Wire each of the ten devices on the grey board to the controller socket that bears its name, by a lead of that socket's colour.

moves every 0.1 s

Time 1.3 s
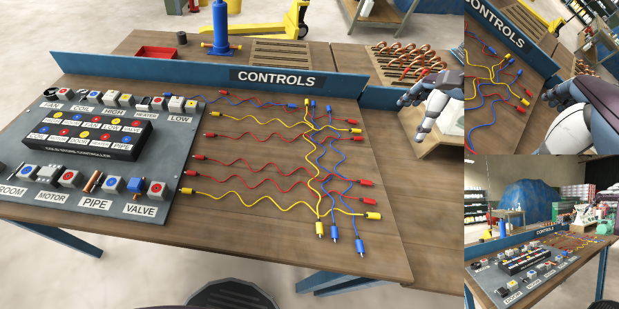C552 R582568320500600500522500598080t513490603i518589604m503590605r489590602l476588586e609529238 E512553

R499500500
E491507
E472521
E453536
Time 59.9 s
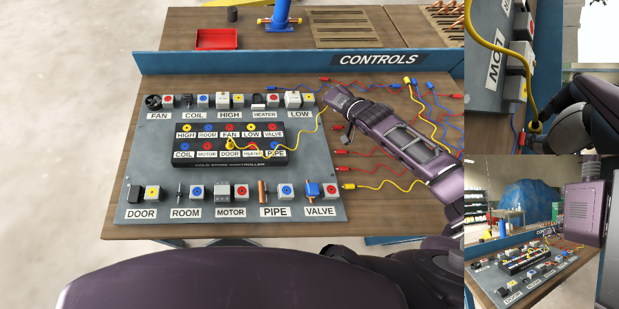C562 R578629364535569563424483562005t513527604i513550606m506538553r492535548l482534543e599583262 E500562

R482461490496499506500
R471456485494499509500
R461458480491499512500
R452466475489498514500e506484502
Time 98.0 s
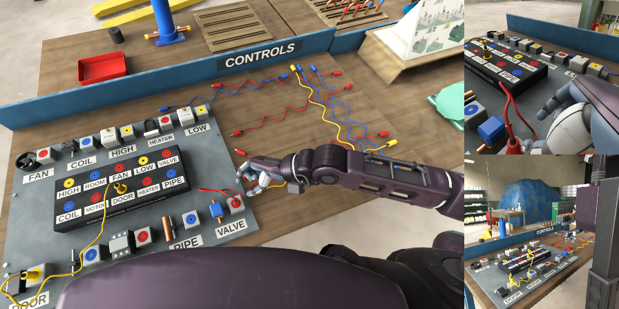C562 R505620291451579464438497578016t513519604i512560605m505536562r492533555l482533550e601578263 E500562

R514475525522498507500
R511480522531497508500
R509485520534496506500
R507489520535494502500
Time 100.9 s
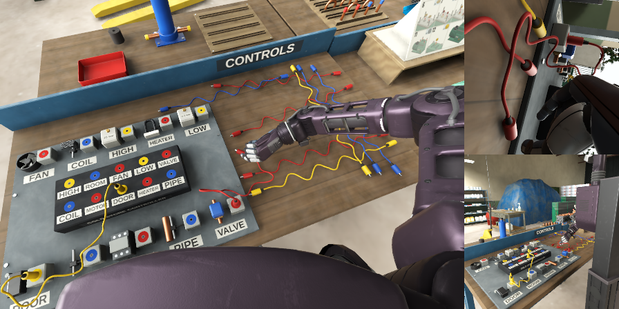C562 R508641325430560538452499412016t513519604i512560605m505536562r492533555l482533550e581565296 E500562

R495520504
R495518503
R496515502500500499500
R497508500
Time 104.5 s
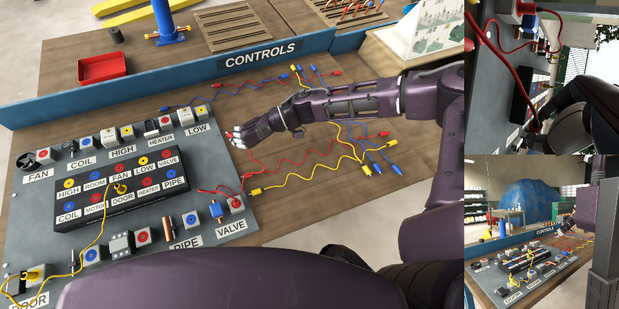C562 R498620325435563543438490422004t513527604i514551605m505538553r491535547l482535542e582554297 E500562

R476465496480527505500
R473472496477527505500
R471478497476526505500
R470485497475525505500
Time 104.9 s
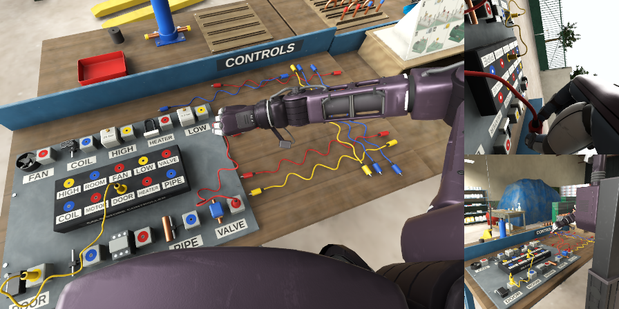C562 R487609325448573543416464459004t513527604i514551605m505538553r491535547l482535542e583552296 E500562

R470489497474524504500t502512497r500501500
R470492497473523504500
R470495498473522504500
R470498499472521503500
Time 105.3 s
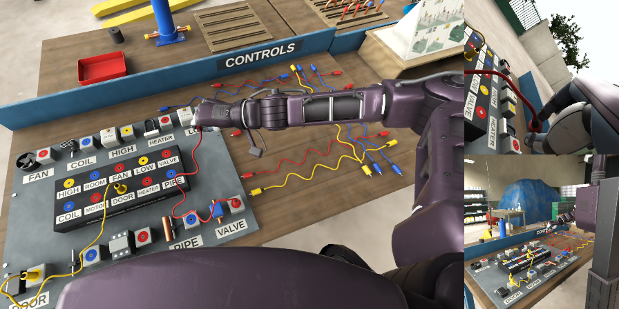C562 R476607323455585528412452504004t513527604i514551605m505538553r491536547l482535542e579560298 E500562

R471500499471520503500
R470502499470519502500
R470504499469518502500
R470507499469517501500
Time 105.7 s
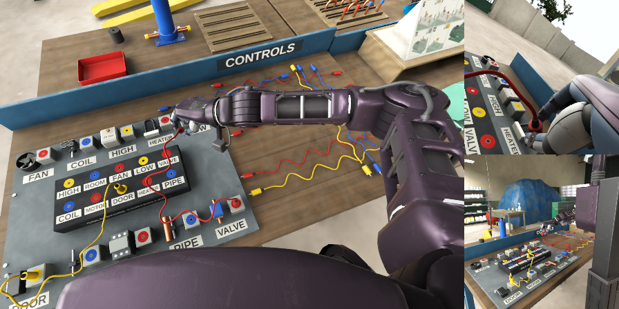C562 R464608323456590500421461547004t513527605i514551605m505538553r491536547l482535542e569569302 E500562

R470512499469517500500
R470519499468515499500e466512507
R472525499469514499500e467510506
R477530500474511499500
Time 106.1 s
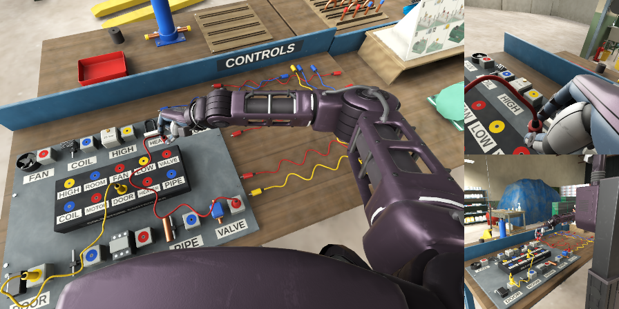C562 R452617321454583470434490574004t513527605i514551605m505538553r491536547l482535542e555574305 E500562

R484532500481507499500
R491527500490504499500
R496519499
R498510499
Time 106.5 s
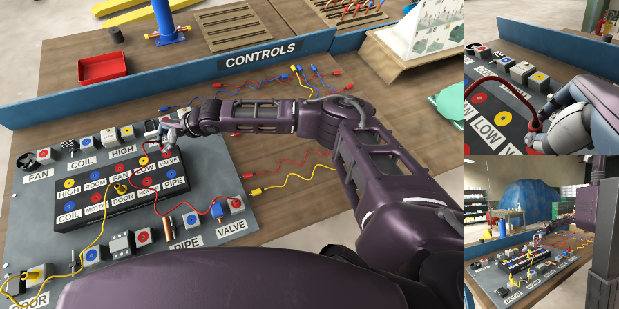C562 R449627321453579461437501578004t513527605i514551605m505538553r491536547l482535542e548579304 E500562

R499503499
hold
hold
hold
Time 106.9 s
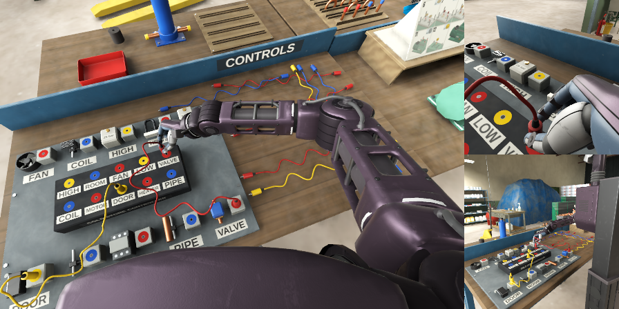C562 R449627321453579461437501578004t513527605i514551605m505538553r491536547l482535542e548580304 E500562

hold
hold
R500501500
R500503501500500499500
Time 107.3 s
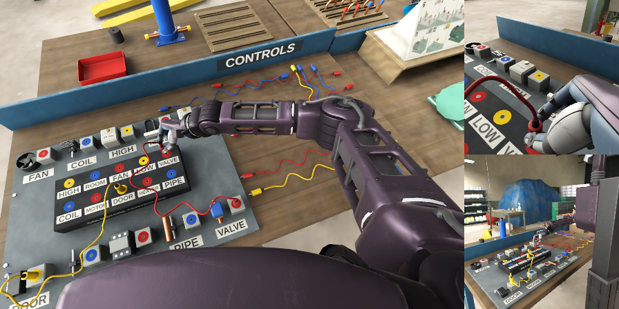C562 R449628322453579461437501578004t513527605i514551605m505538553r491536547l482535542e548580304 E500562

R500503500
R500503500
R500503499
R499503499
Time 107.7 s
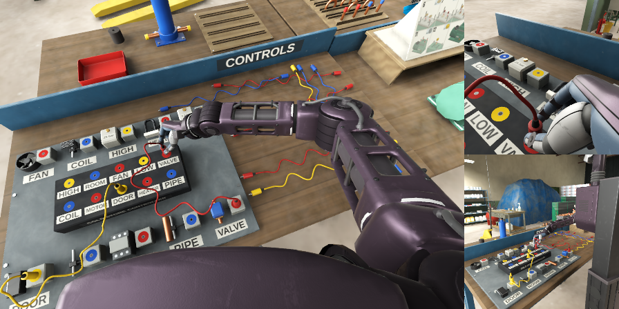C562 R449629322453579461437501578004t513527605i514551605m505538553r491536547l482535542e548580304 E500562

R499503499
hold
R500502499
hold
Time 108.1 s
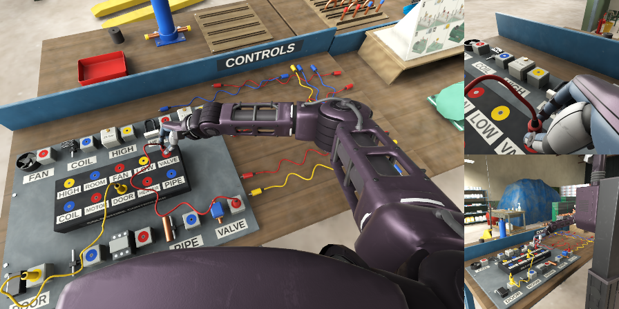C562 R449630322453579461437501578004t514527605i514550605m505538553r491536547l482535542e548580304 E500562

hold
R499501499500500500500
Rt502515495i501487496l500500501
Rt503522491i503480492
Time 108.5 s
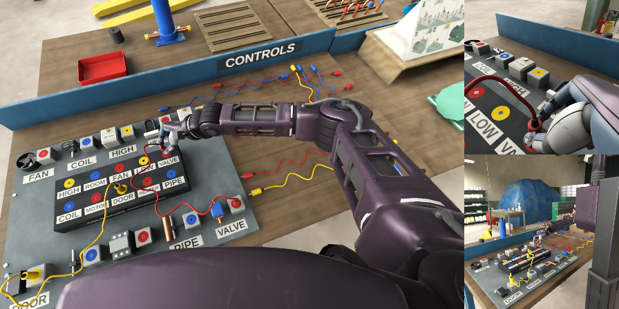C562 R449630322453579461437501578004t514528604i513551605m505538553r491536547l481535543e548580304 E500562

R499501500499500499500t503523491i503479491
R500502500i504477490
R500503499500500500500t502522491
R500504499
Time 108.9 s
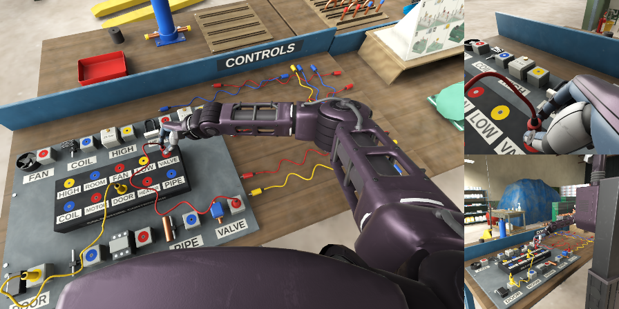C562 R449630322453579461437501578003t515528604i515551606m505538553r491536547l481535543e548580304 E500562

R500504499501500500500
hold
hold
hold
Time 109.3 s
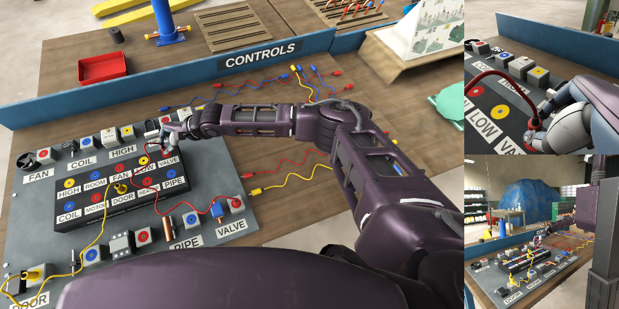C562 R449630322453579461437501578003t515529604i515551606m505538553r491536547l481535543e548581304 E500562

hold
hold
R500503499501500501500
R500503499502500502500
R500503499502500501500
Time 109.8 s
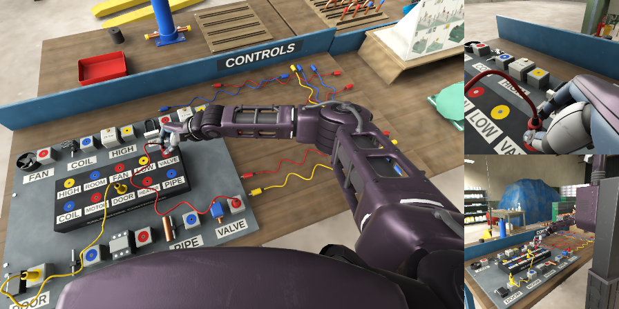C562 R449631322451579463437498578003t515529604i515551606m505538553r491536547l481535543e548582303 E500562

R500504499502500500500
R500505499501500500500
R500506499
hold
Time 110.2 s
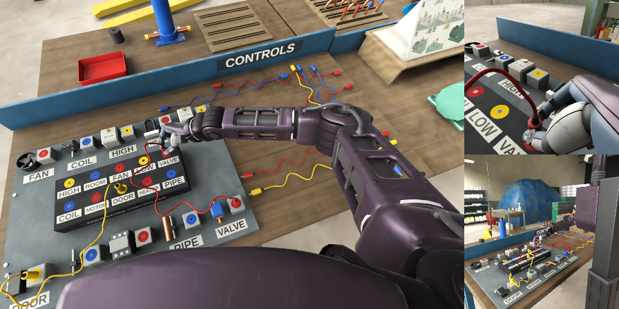C562 R449631322450579464437496578003t516529604i515551606m505538553r491536547l481535543e549583303 E500562

hold
hold
R500501500501500500500t499511496i500488495
R500498500t499500500i500499500
Rt500498500i500502500
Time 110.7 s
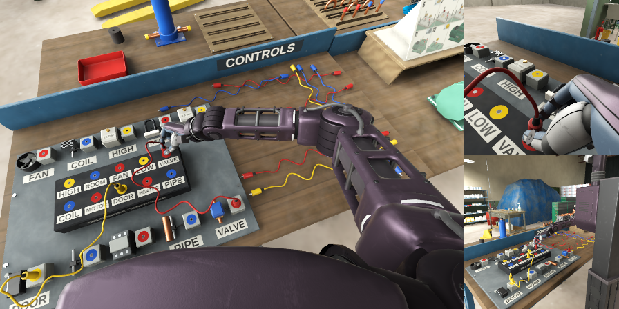C562 R449631322450579464437496578004t516528604i514552606m505538553r491536547l481535543e549583303 E500562

R499498500t501496500i501504500
R501492502498500499500t500495500i500505500m500499502r500500501l500500501
R504486504497500498500t498495500i499504500m500500505r500500503l501498503
R503489503498500498500t497497500m500500505r500499504l500499503
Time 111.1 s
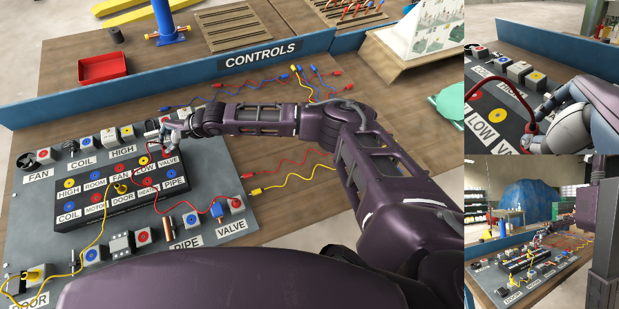C562 R450628323451579463437498578011t516523604i514556606m505537555r491536548l481535544e550580304 E500562

Rt497499500i498500500m500500505r500498506l501498505
Rm500500505
Rm500499503
Rm500500503r500500502l500500501
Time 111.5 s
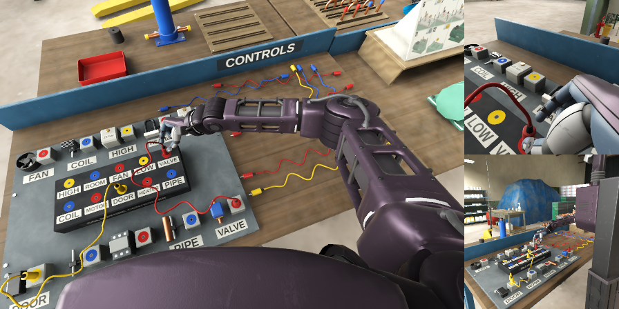C562 R451627323452579462437499578012t513522604i513557606m505537561r491534554l482533549e550579304 E500562

R497500497l500500501
R494500496500500499500t500505500i501493500
R495500496
R497500498i501493499
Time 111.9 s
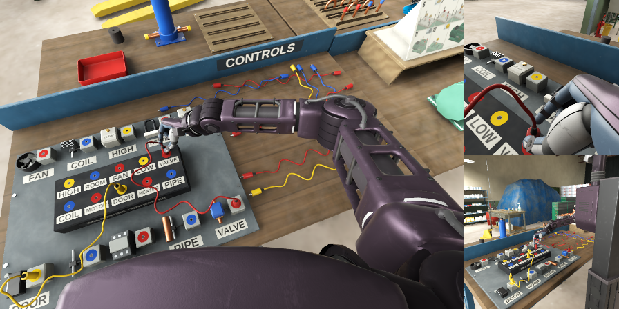C562 R449627322453579462437500578007t513525605i513552606m505537562r491534555l482533550e549579304 E500562

Rt499504500i500493500
Rt499504500i500494500
Rt500504500i501494500
Ri500499499
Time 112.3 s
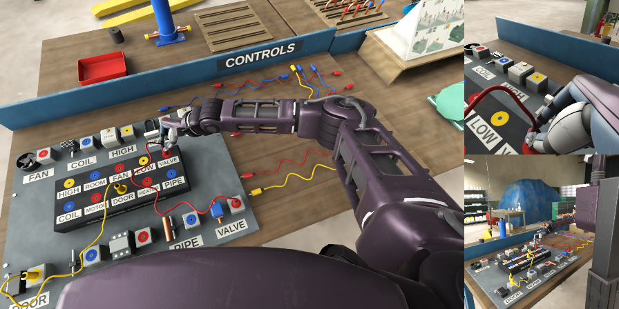C562 R449627322453579462437500578001t513528605i513547606m505537562r491534555l482533550e549579304 E500562

Rt500504499i501492498
Rt501509497i502489496m500500497r500500498l501500498
Rt500507498i501493498
Rt501506498i501495498r500500498
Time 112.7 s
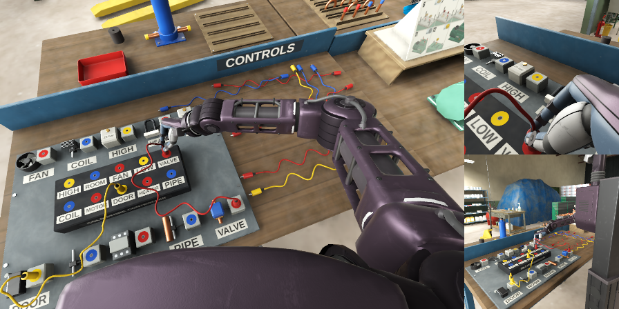C562 R449627322453579462437500578000t513528605i514544606m505537560r491534554l482533548e549579304 E500562

R498501498t500506498m500500497r500500498l500500498
R497502498r500500498
Ri500497499r500500498
R499502499t501509498i500497499m500500499r500501498l500501499
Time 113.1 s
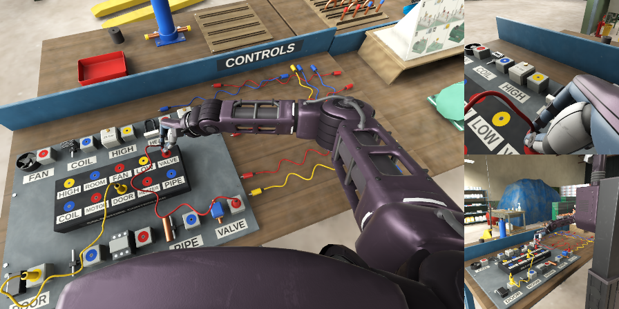C562 R449627322453579462437500578000t513527605i514542605m506537557r492534552l482533547e548579304 E500562

Rt501510497i501496498m500500499l500501499
Rt501511497i501495498m500500498r500501498l500501498
Rt501512496i501493497m500500497r500500498
R498505500t501515496i502488495r500500498l500501498
R498507501r500501498e496497502
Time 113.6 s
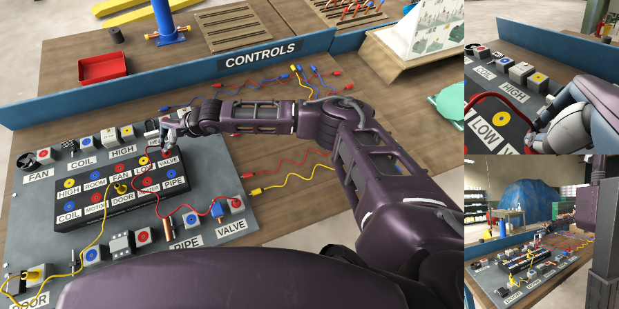C562 R448627322452579462437500578000t514527605i515542605m506537555r492535549l482534544e548580304 E500562

R499509501i501488495m500501498e497499501
R500510501t499517495l500500499e498503499
Re499505498
R499508501500500499500
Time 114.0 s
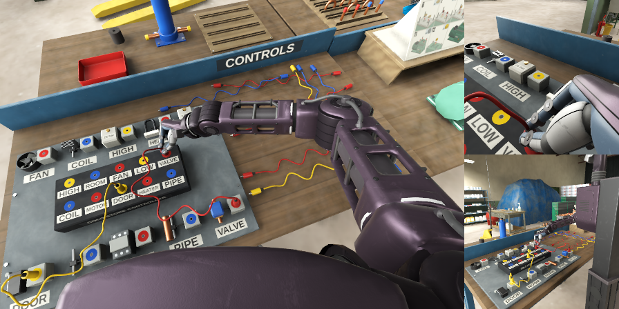C562 R448628323452579462437500578001t518525606i521539604m506538553r492536548l481535543e547579305 E500562

hold
hold
hold
hold
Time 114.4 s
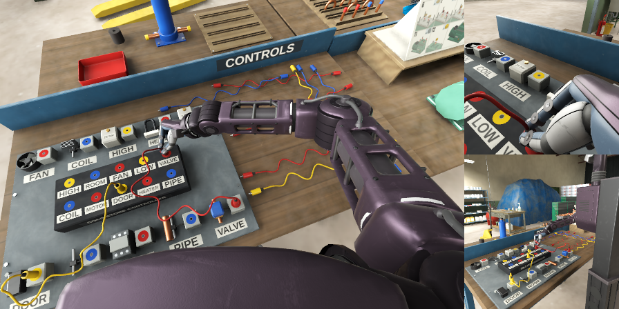C562 R448628322452579461437500578001t518525606i521539604m506538553r492536548l481535543e547579305 E500562

hold
R499508505
R499509507
R499509506
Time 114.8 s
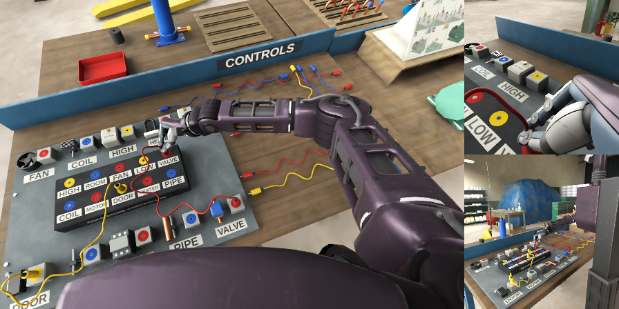C562 R448628324452579461437500578001t520525606i521539604m506538553r492536548l481535543e546579306 E500562

R500509503
hold
hold
hold
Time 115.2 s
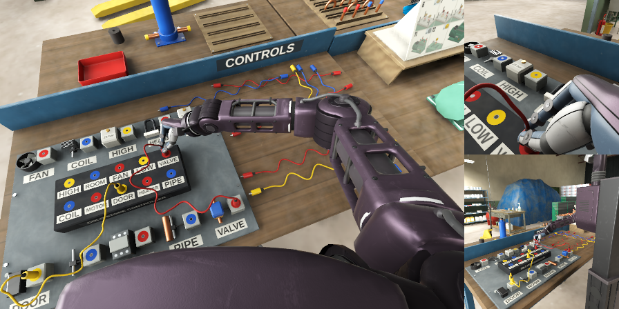C562 R448629324452579461437500578001t520525606i521539604m506538553r492536548l481535543e546579306 E500562

R499502500t495518495i495492496r500500499
R500499499500500500500t494513497i494497498m500499502r500499501l501500501
R500499500t494502498i495507500m500498506r500498503l501499503
R500499501t495494499i498516500m500499506r500499504l501498506
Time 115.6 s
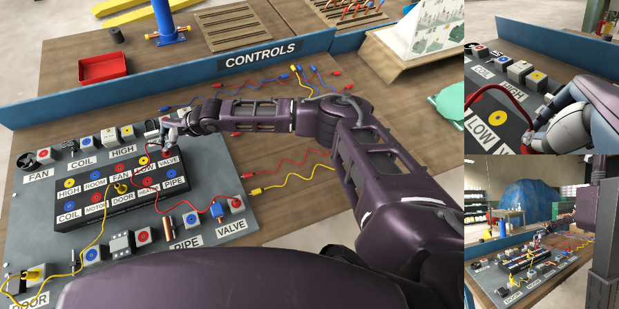C562 R449628323452579461437500578002t516526605i515544605m506536556r492535549l482534545e547578305 E500562

R504493504t497493499i498517500m500500505r500499504
R508483508t497493499i498514500m500500505
R511472509t499496500i499506500r500500502
R511464509t500499500m500500502r500500502l500500501
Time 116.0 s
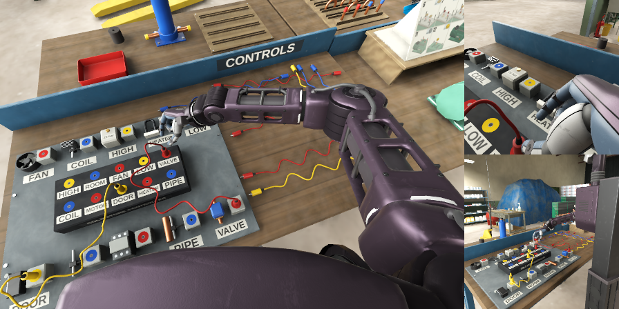C562 R452620326452579461437500578016t512519604i513560605m506536562r492534553l482533549e550574306 E500562

R510461508l500500501
R508463507r500500502l500500501
R507470506i500499500e508478504
R505479504
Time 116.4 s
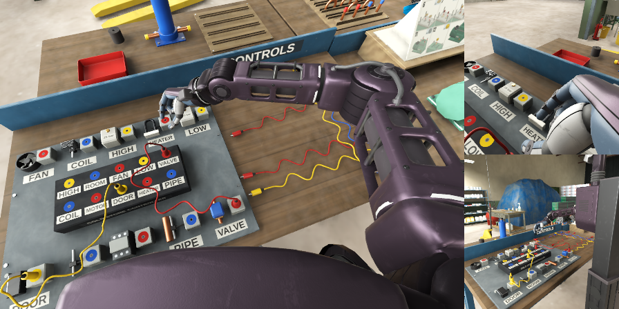C562 R456607330452579461437500578016t513519604i513559605m506536562r492534555l482533550e555565308 E500562

R503489502
hold
hold
hold
B502498503
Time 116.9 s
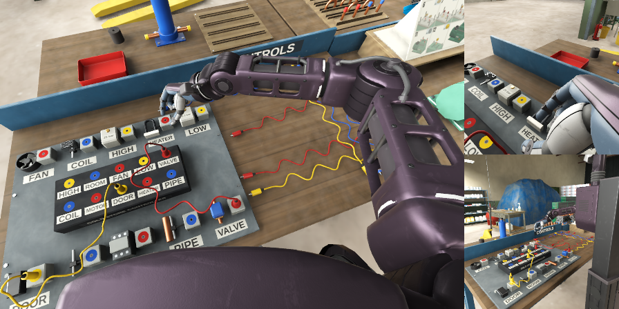C562 R457605330452579461437500578016t513519604i513559605m506536562r492534555l482533550e556563308 E500562

B509491512
B519481524
B530471537
B539464547
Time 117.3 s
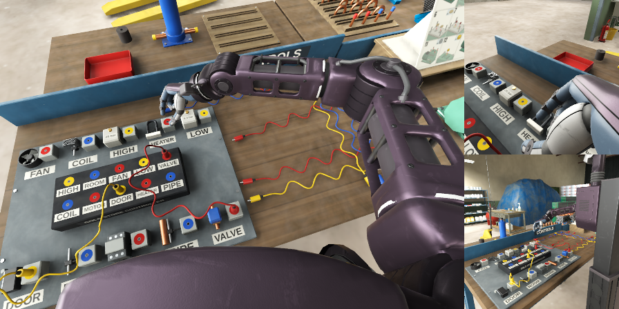C562 R457604331452579462437500578016t513519604i513559605m506536562r492534555l482533550e557563310 E500562

B544460554
R500501501 B547458557
B546458557
B544460554
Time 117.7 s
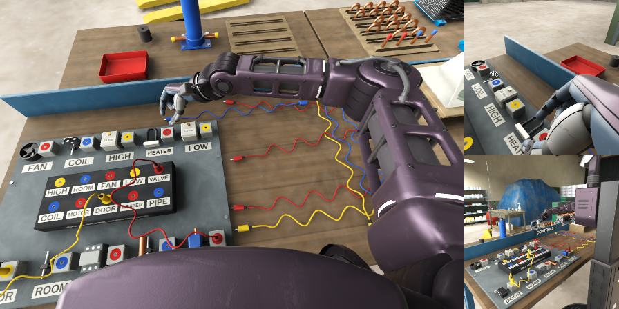C562 R457605330452579461437500578016t513519604i513559605m506536562r492534555l482533550e556563308 E500562

B539464548
B531471538
B521480526
B510490513
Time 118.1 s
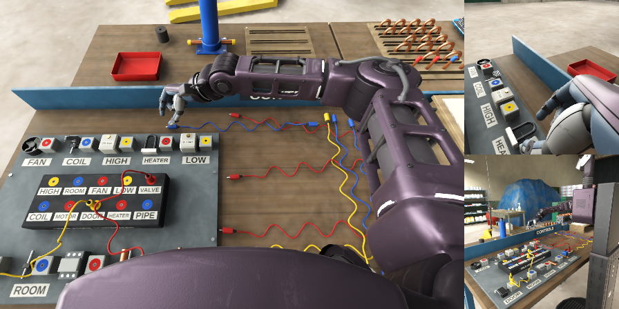C562 R456605330452579461437500578016t513519604i513559605m506536562r492534555l482533550e555563307 E500562

hold
hold
hold
hold
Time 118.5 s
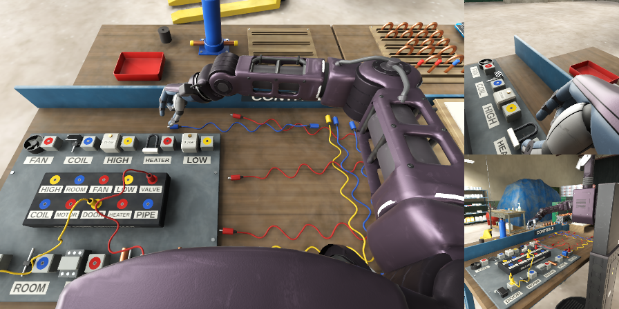C562 R457605330452579461437500578016t513519604i513559605m506536562r492534555l482533550e556563309 E500562

hold
hold
hold
R508498500
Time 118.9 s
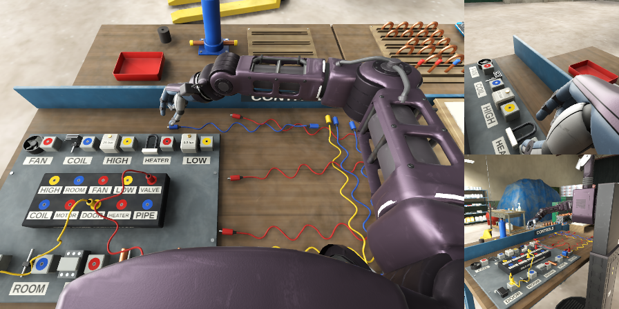C562 R457605330452579461437500578016t513519604i513559605m506536562r492534555l482533550e556563308 E500562

R519497502501500500500
R533497505505501500500
R542497506509502501500
R553497506515503500500
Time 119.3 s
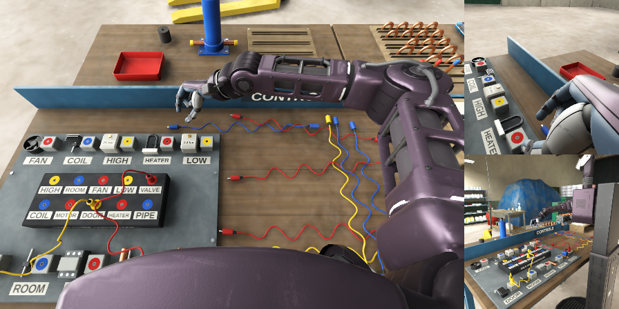C562 R469604332451581467439495579016t513519604i513559605m506536562r492534555l482533550e567562304 E500562

R561498507520504499500
R565498507524504497500
R567499507527503495500
R566500507529501491500
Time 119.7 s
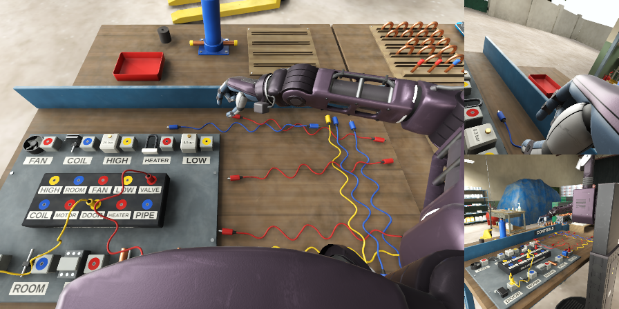C562 R496603337454589498442471576016t513519604i513559605m506536562r492534555l482533550e589562289 E500562

R565500508531500488500
R564500508531498485500
R564501508530497482500
R563504508528495480500
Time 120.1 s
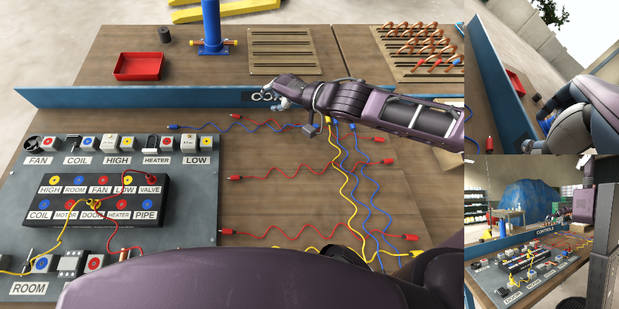C562 R525603341472588538432454558016t513519604i513559605m506536562r492534555l482533550e603560271 E500562

R561507508526494478500
R560513509523492477500
R559519509521491477500
R555524509517490478500
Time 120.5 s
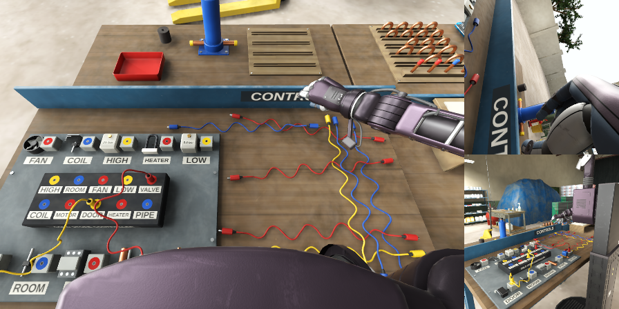C562 R551608346493576565414463534016t513519604i513559605m506536562r492534555l482533550e609556261 E500562

R551528508514490478500
R548531508511490480500
R546536507509490482500e497512504
R544536507506491484500
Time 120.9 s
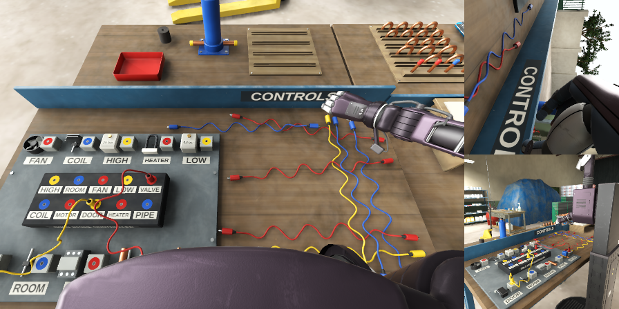C562 R572621349502564577402486515016t513519604i513559605m506536562r492534555l482533550e608557261 E500562

R541534507504492487500
R536529506503494490500
R528523505502497494500
R519515503501499497500
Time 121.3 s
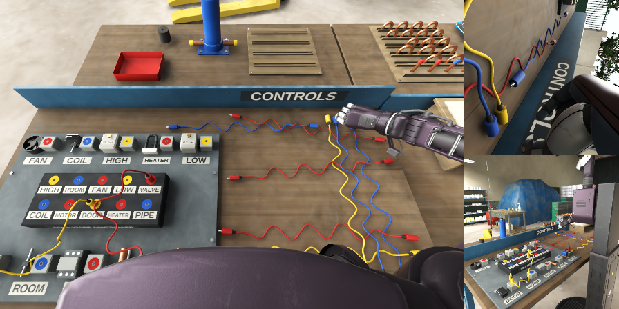C562 R588633351504560580400499506016t513519604i513559605m506536562r492534555l482533550e605563266 E500562

R511508502
R505504500
hold
R499499500
